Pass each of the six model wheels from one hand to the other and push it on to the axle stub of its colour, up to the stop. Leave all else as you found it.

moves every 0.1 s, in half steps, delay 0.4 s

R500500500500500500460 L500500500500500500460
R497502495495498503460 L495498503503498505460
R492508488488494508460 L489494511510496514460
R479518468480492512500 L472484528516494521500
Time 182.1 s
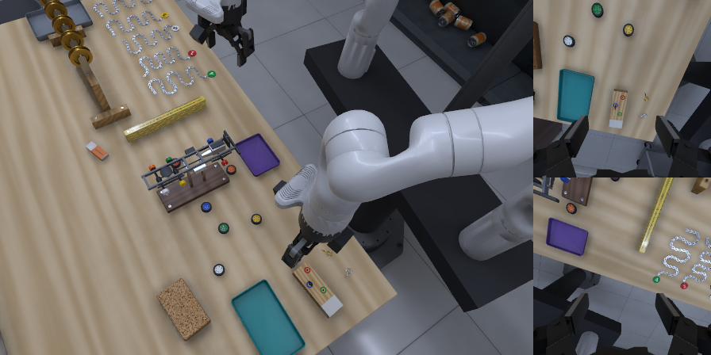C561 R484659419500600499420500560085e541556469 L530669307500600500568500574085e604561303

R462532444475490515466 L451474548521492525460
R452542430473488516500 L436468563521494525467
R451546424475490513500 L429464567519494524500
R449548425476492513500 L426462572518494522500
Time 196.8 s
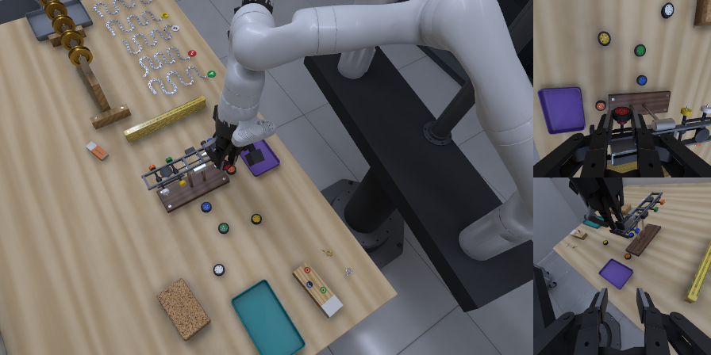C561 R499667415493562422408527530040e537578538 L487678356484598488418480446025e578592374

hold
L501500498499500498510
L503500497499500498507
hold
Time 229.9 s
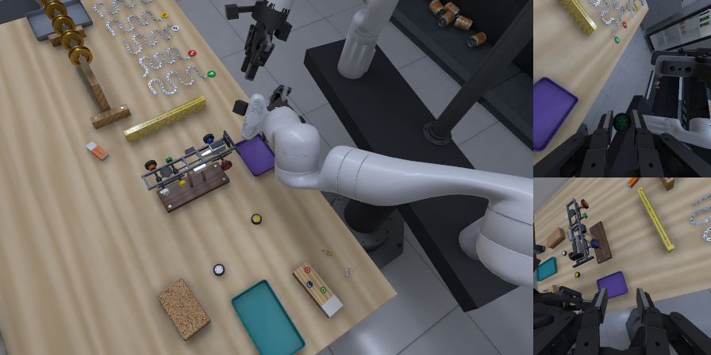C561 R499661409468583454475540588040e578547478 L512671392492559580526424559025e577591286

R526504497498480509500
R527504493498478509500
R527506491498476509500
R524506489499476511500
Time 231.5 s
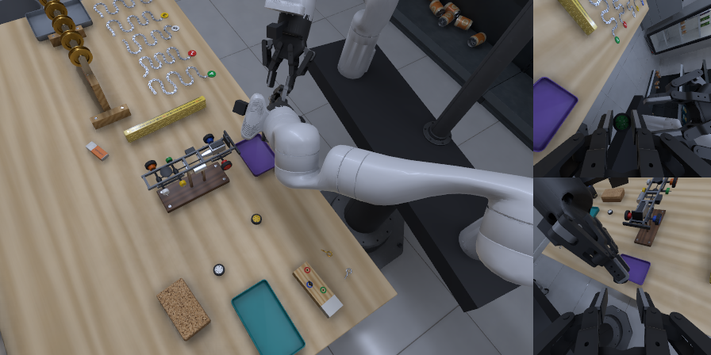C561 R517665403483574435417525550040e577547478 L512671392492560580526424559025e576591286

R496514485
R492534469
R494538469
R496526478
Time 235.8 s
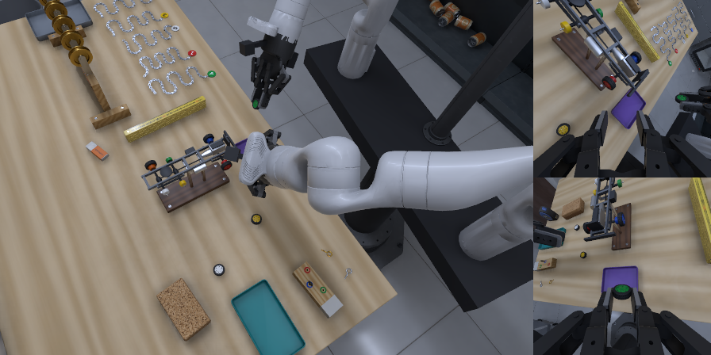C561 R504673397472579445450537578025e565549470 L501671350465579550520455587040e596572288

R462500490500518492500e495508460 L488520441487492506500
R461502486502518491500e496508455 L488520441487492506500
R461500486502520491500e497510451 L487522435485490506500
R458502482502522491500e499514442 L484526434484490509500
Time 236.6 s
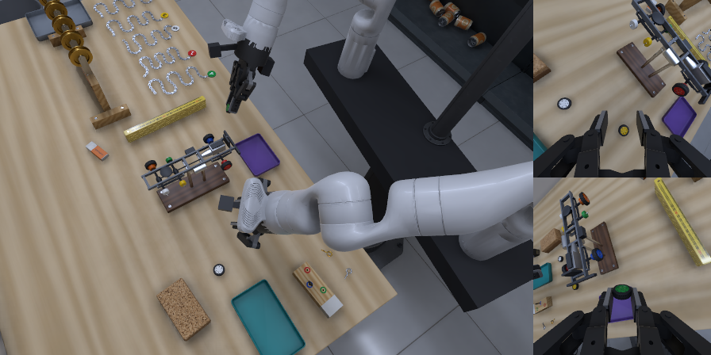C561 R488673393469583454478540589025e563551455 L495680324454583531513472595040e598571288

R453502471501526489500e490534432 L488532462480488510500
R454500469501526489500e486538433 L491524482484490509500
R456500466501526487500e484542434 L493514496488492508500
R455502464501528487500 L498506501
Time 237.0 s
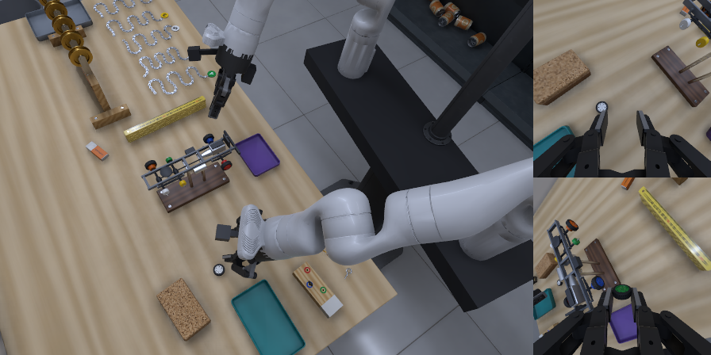C561 R477673388467586461499541591025e563557439 L491688309446583514505487599040e595571292

R459504461501530487500
R462504460501530487500
R465504462501530487500
R467506463501530487500
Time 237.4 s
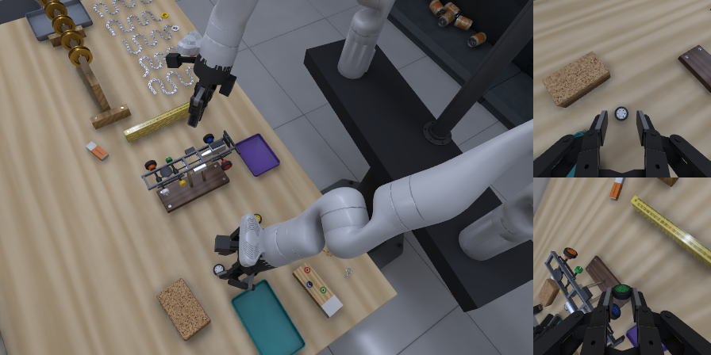C561 R466673380468590470525539589025e559568421 L489694303440580500498499600040e589570303

R474506464500530485500
R479508466500532485500
R483510469500532485500
R490514472500532485500
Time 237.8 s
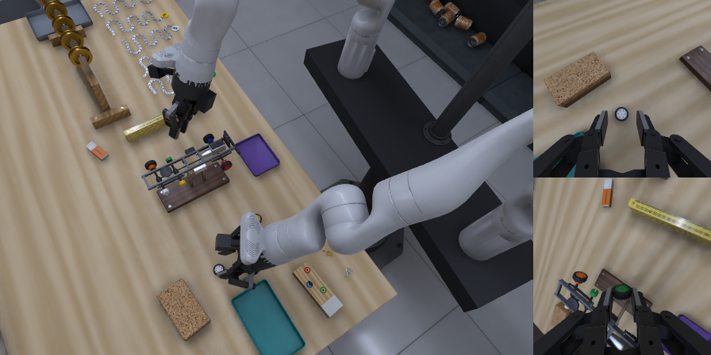C561 R458674371471593478549534580025e553580409 L489693303440580499498500600040e589570304

R494514479501530487500
R500512485501524489500
R502508491500516492500
R501504496499508496500
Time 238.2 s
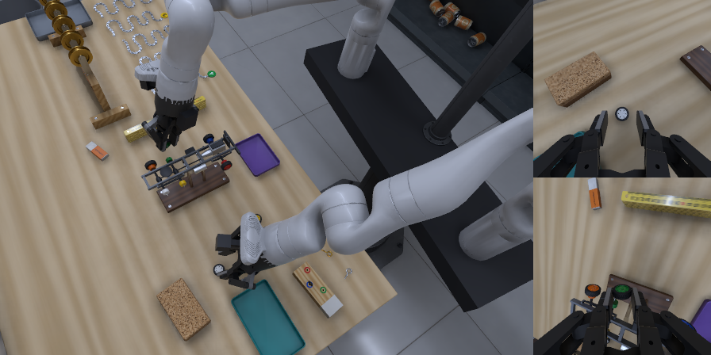C561 R454676364477596485571527566025e544591402 L489693303440580499498500600040e589570304

hold
hold
hold
hold
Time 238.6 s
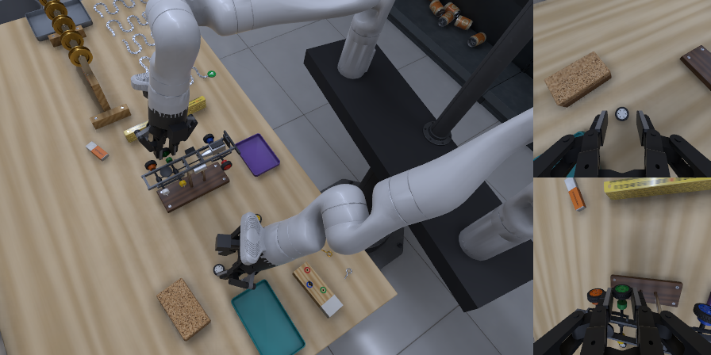C561 R454678361482598489582521554025e540596401 L489693303440580499498500600040e589570304

R501498498 L492526500
R503498495 L484550500
R504500493 L484552500
R506500492 L485528500500500500460
R506500492 L492514502
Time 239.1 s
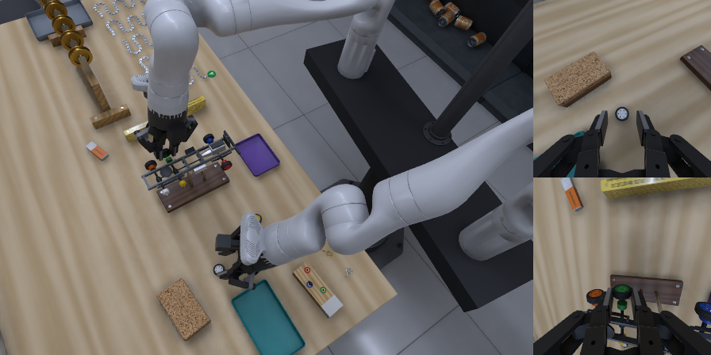C561 R454678361482598489582521553025e540596401 L489694303439580499498500600040e588571304

R506498490
hold
R504498493
hold
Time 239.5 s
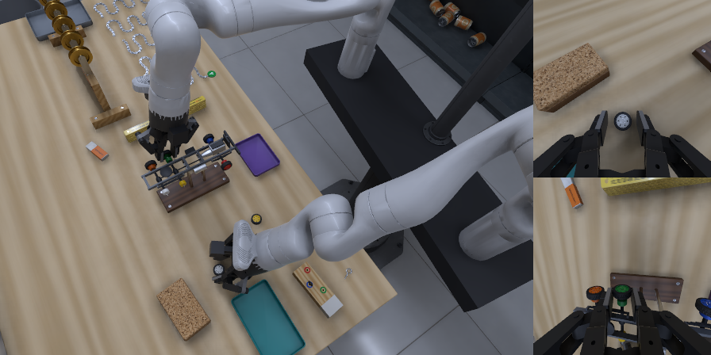C561 R454678360482598489582521553025e540596400 L485703303440580499498500600040e581577303

hold
hold
hold
R507498488
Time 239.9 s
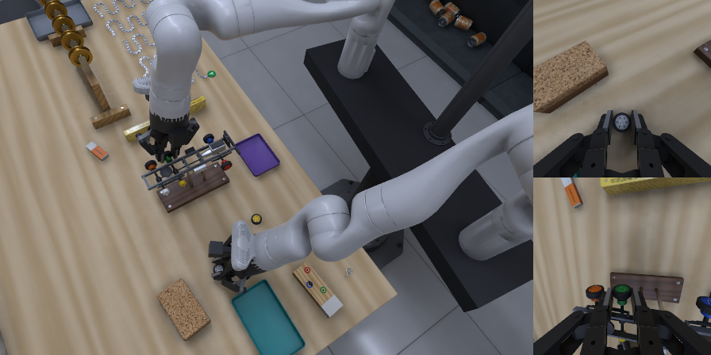C561 R455678359482598489582521553025e540597400 L486703303440580499498500600025e581577303

R510498483
R513498478
R516498475
hold
R512498482
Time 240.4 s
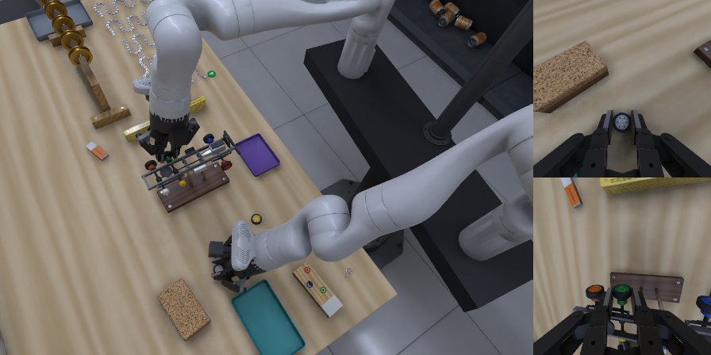C561 R455678359482598490583521552025e540597400 L486703303440580499498500600025e582577303

R504498493
R500498500
R499498502
hold
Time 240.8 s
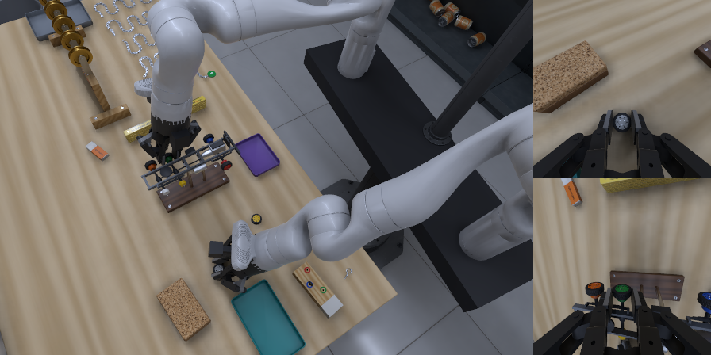C561 R455678358482598490583521552025e541597400 L486703303440580499498500600025e582577303

hold
hold
hold
R497498505
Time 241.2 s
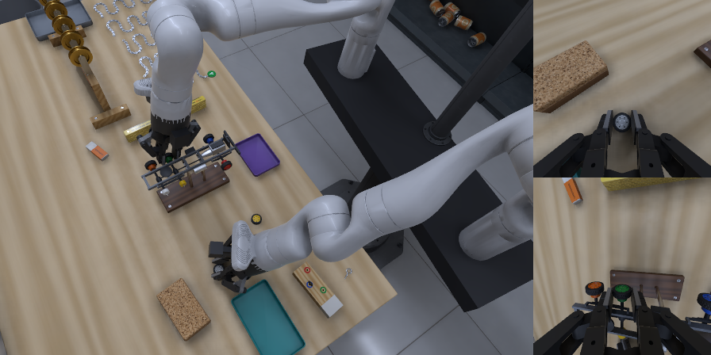C561 R455678358482598489582521553025e541597400 L486703303440580499498500600025e582577303

hold
R497496505
hold
hold
R497496505500500500510
R497496505500500500507
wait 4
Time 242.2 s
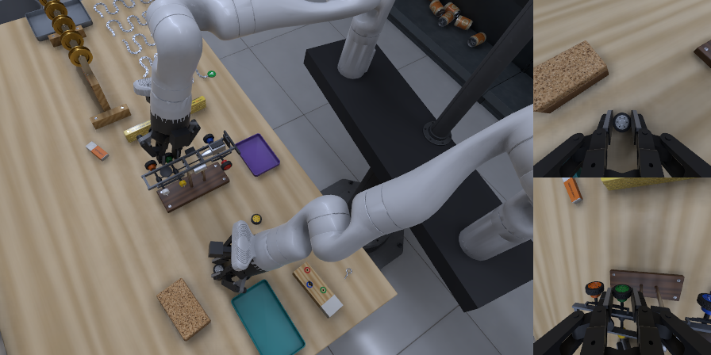C561 R455678358483598488582521553025e540596400 L486703303440580499498500600025e582577303

R502498499 L504494499
R502486506 L508478500
R501476510501494504508e513488503 L509462504506502500500
R498478509500484508500 L507454511516506498500
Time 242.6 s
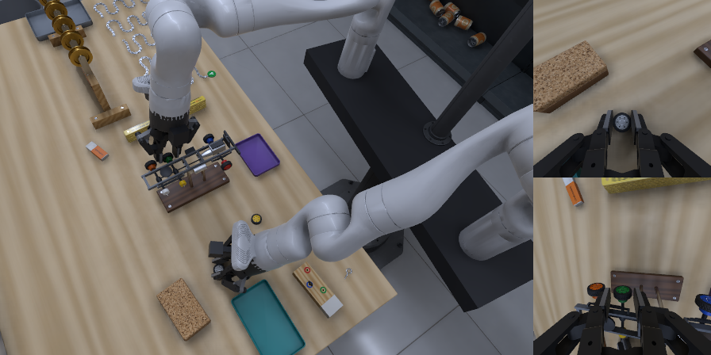C561 R455678359483598488582521553032e540596401 L486703303440580499498500600025e582577303

R503486503499476511500 L505448511526508495500e548498410
R503484503498470515500 L496440524532510496500e544508409
R504480501498468517500 L485434537536512496500e533520415
R506482500498468517500 L477436546536514496500e516530427
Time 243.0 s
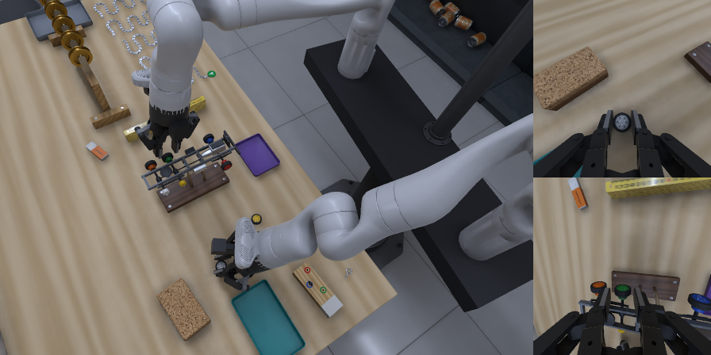C561 R455674360481597488580523556032e541594401 L487698304440580502499496600025e585574301

R508484498498468517500 L473438545536512496500
R509484495498466517500 L470442550536512496500
R512486492498466517500 L470446550536512496500
R514486492498468517500 L475452544536512496500
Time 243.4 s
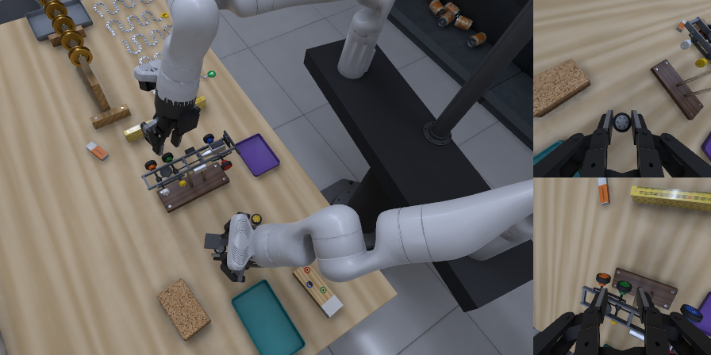C561 R456670361473594480559532574040e550585405 L485682311444578528507471595025e595576282

R516486490498468517500 L479460539536512496500
R514488490498468517500 L487474528531510498500
R515488488498468515500 L494484516522506498500
R517488485498468515500 L498492507512504499500
